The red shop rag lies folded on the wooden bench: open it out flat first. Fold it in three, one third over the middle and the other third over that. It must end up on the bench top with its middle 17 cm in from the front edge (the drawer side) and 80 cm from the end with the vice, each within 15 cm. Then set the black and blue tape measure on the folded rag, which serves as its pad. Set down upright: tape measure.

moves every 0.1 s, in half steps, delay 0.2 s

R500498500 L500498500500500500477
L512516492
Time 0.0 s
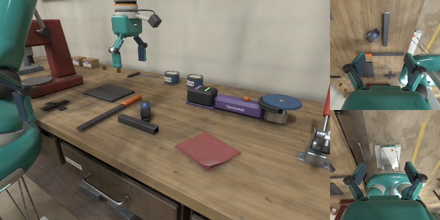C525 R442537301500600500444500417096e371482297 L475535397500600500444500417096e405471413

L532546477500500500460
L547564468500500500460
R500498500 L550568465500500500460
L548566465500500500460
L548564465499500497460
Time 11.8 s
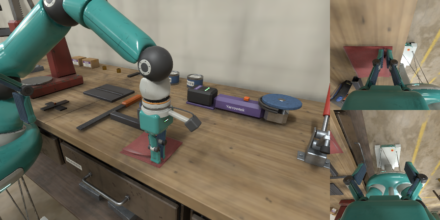C525 R442537301500600500444500417096e371482297 L496583349500600500444500417007e440496385

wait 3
L506456511494500499500
L513418525486498498500
L524414544481498498500
L536430557483498499500
L547448567485498500500
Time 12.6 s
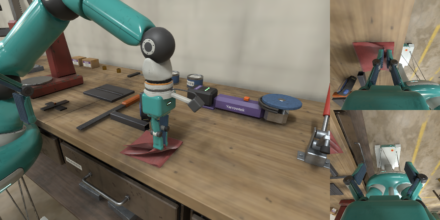C525 R442537301500600500444500417096e371482297 L498572353501600493445495417007e438492388

L553462574485498500500
L553478578485498500500
L554492581486498498500
L554508581484500497500
L551520577484500497500
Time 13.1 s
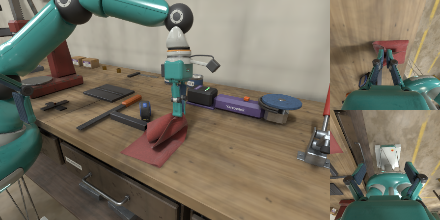C525 R442537301500600500444500417096e371482297 L512561373501597478446482417007e440495399

L547538571484498497500
L542556562484496497500
L532574547484496497500
L519578530486498498500
L509548515492500499500
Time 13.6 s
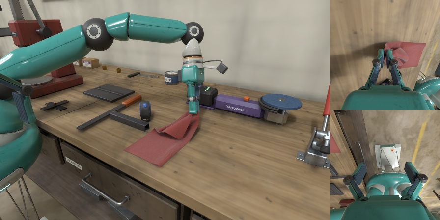C525 R442537301500600500444500417096e371482297 L525572392504593463447470420007e450514408

L502514505
hold
L498496499500500500500
hold
hold
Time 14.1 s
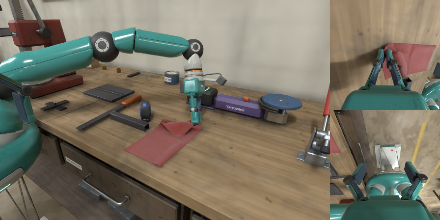C525 R442537301500600500444500417096e371482297 L527581395504590458447466422007e453524411

hold
L500496500500500500510
L500496500500500500508
hold
L497498501
L498494505500498500508
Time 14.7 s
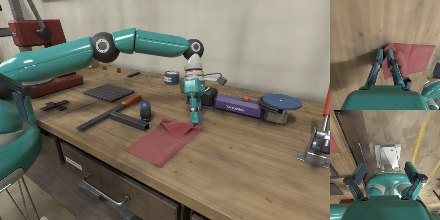C525 R443537301500600500444500417096e371482297 L527581395504590457447466422014e453524411

L497472521502496501500
L496448533504492502513
L489440524509484504500
L483446503514474508506
L479458488517470510500
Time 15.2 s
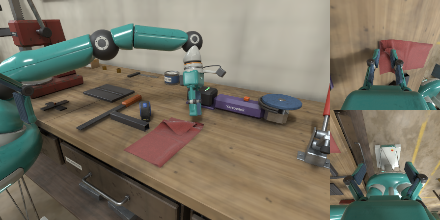C525 R443537301500600500444500417096e371482297 L526574400505591460452467419028e452523412

L478470481518470508506
L480478476516472507500
L479482473516472507506
L478486471516470509500
L479488469516470509507
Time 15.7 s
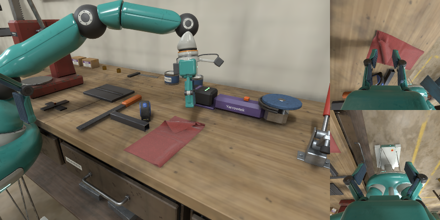C525 R442537301500600500444500417096e371482297 L521565395507597477479478405041e446506409

L479490469517470510500
L479490469517470510506
L478490471516470507500
L479490473515472506500
L486492483508482506500
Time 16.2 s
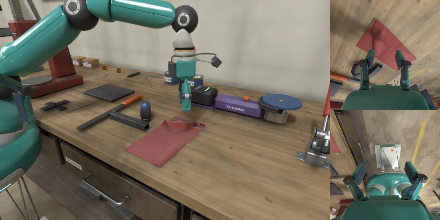C525 R443537301500600500444500417096e371482297 L515563386503600494508494401056e443499401

hold
hold
L499498502500500500500
hold
L497502501500498500492
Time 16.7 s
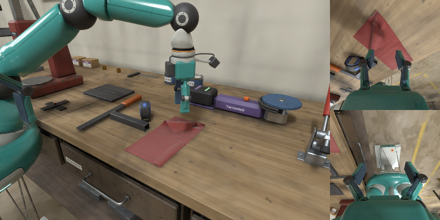C525 R442537301500600500444500417096e371482297 L513562383500600500519500402056e443499398

L495522507498490499500
L491542511496480498484
L489552515495474498500
L491554516495472498488
L493558512496478500500
L493560506496486498500
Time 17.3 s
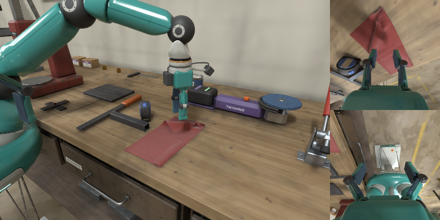C525 R442537301500600500444500417096e371482297 L512570385501600498532497405040e442498401

L497544503498492499500
L498520504500498500489
L498504505
L493500510500500500482
L493502512
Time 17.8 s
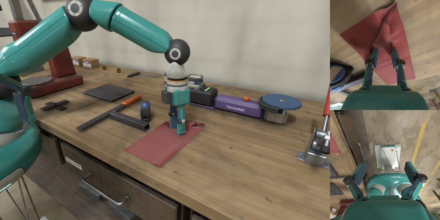C525 R442537301500600500444500417096e371482297 L511583387502600496544495410032e443500403

L493500510
L495500507
hold
L498494504
L498488505500500500493
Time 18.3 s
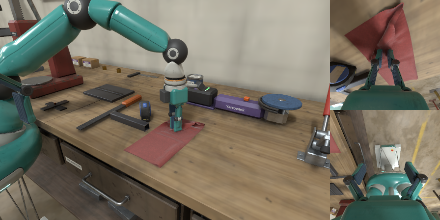C525 R442537301500600500444500417096e371482297 L509583389502600496544495410014e442499404

L496490505500500500493
L497494501500500500493
L500496500500500500494
hold
hold
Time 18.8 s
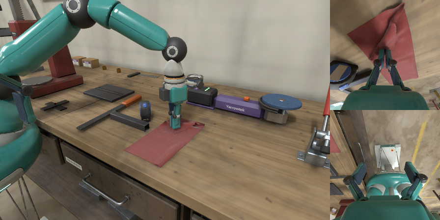C525 R442537301500600500444500417096e371482297 L509582390502600496544495410003e442498405

hold
hold
hold
L501496492500500500518
L505494485502500501536
L508492482504500502500
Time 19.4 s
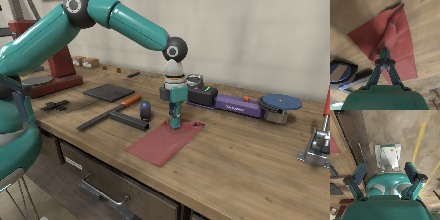C525 R442537301500600500444500417096e371482297 L509582390502600496544495410000e442498405

L508494482
L505500489
L501508498
L499512502
L499510502
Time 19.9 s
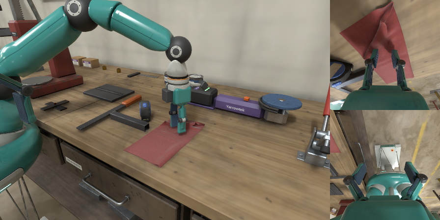C525 R443537301500600500444500417096e371482297 L511582386501600497544497410036e443500402

L498504499
hold
hold
L498502504505502502493
L498502505509500504485
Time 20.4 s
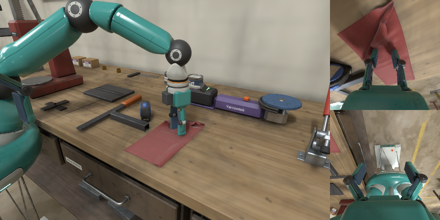C525 R442537301500600500444500417096e371482297 L511584386501600497544497410036e444501402

L497502507507500503500
L494500508502500501490
L493502510499500502490
L494502508499500502490
L496502505500500500490
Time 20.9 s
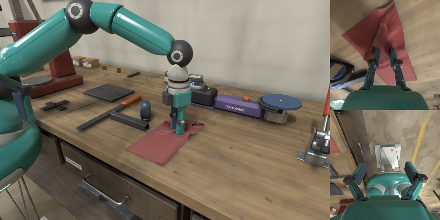C525 R442537301500600500444500417096e371482297 L510584387500600502544502410022e444502401

L498502504500500500490
L499502502500500500493
hold
hold
hold
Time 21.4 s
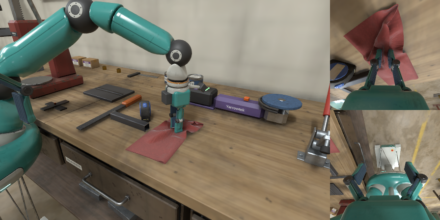C525 R442537301500600500444500417096e371482297 L510584388499600502544502410015e444501401

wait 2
L499502497500500500507
L501502494502500501516
L503502493
L503502493499500502519
L504504491
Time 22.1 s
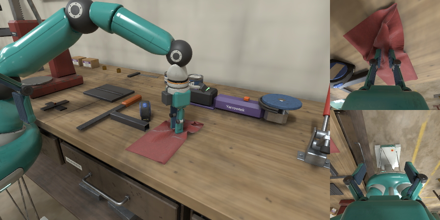C525 R442537301500600500444500417096e371482297 L510584387499600503544503410024e444501401

L502504490
L501502494
hold
hold
L497500501495500498494
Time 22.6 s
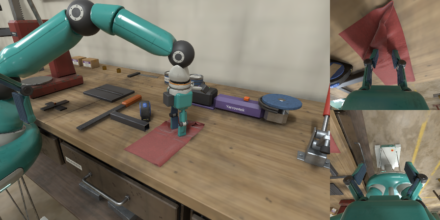C525 R442537301500600500444500417096e371482297 L511584385499600502544503410038e445503400

L498498505490500493490
L496498509492500494490
L493500510496500498478
L494502508
L494502508
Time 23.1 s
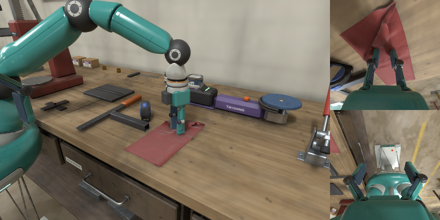C525 R442537301500600500444500417096e371482297 L510583387502600497544497410026e444500402

hold
L498500504500500500497
L498496504
L498490505
L496490505500500500494
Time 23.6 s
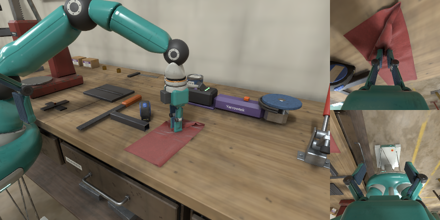C525 R442537301500600500444500417096e371482297 L510583388502600497544497410011e443500403

L497494501500500500494
L500496500
hold
hold
hold
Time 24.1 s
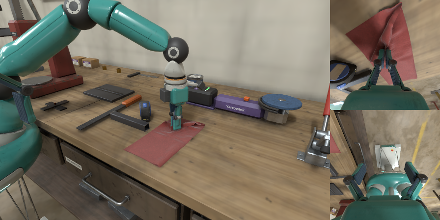C525 R442537301500600500444500417096e371482297 L509582389501600498544497410003e442499404

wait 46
L502478501495486502500
L506460501488470503500
L508456501487464505500
L509460500487464505500
L512466497488466503500
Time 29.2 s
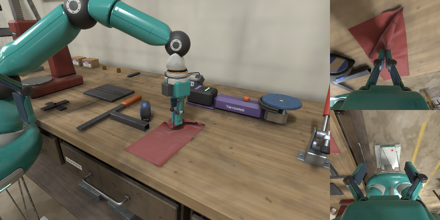C525 R442537301500600500444500417096e371482297 L511577389501600492557493418003e442499404

L518472495488466503500
L520476494487464505500
L520478494487464505500
L519478496488466503500
L519478496488466503500
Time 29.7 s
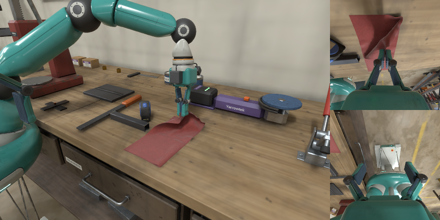C525 R443537301500600500444500417096e371482297 L515569387501598480581488443003e443501405

L520478494488466503500
L520480494488466503500
L520484494488464503500
L522486494488464503500
L523488493486466502500
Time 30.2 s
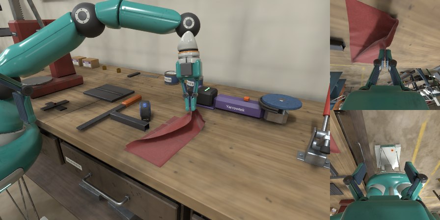C525 R443537301500600500444500417096e371482297 L521564386506595470596486475003e446504405

L523492493486466502500
L523498493487466505500
L525500493487466505500
L526500492488464503500
L523500493488464503500
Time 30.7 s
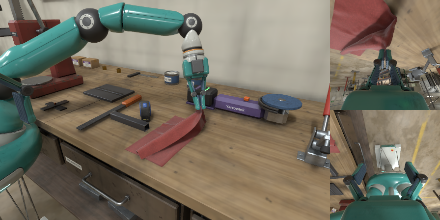C525 R442537301500600500444500417096e371482297 L528563383513591461599489509003e448508406

L523500493488466503500
L525502493488466503500
L526502492488464503500
L526504492488464503500
L526508492488466503500
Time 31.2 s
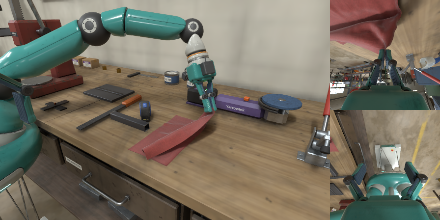C525 R443537301500600500444500417096e371482297 L535564381524587457590496543003e449511406

L527514492488466503500
L532520492488466503500
L533524490488466503500
L535528491488464503500
L535532491488464503500
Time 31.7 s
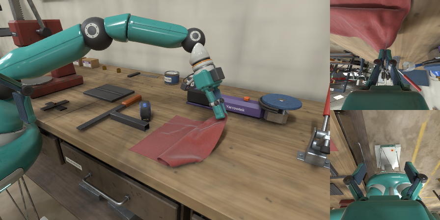C525 R442537301500600500444500417096e371482297 L543569379535583457571506570003e450514405

L536546492488466503500
L537554495488468501500
L525534498493480501500
hold
hold
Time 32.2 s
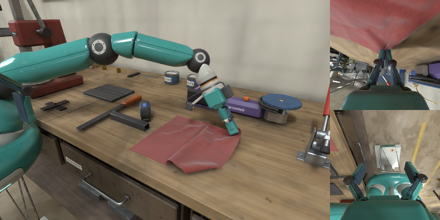C525 R443537301500600500444500417096e371482297 L553581377545580460545518587003e455524402

L497496501
hold
hold
hold
L497496501500500500512
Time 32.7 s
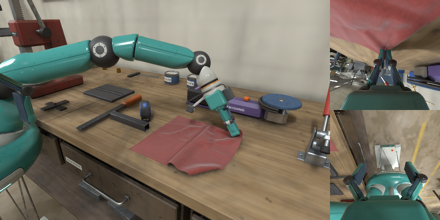C525 R443537301500600500444500417096e371482297 L553581377546580461544518588003e455526401

hold
hold
hold
L498494504501500498507
L487478520503504499500
